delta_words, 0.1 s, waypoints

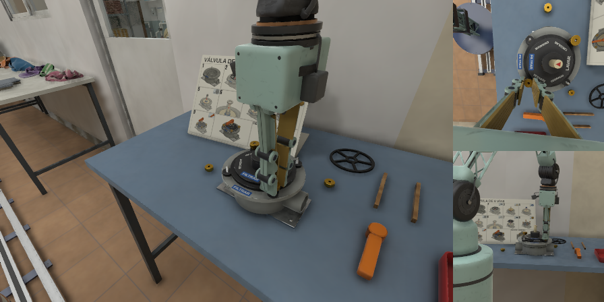R 76 281 330, 0 100 0, 70 0 71, 22. Base. Camera 406, -3 54 84, 100 6 0

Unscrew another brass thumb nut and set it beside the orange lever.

R up 2 ccw 20 close 10 B500501500
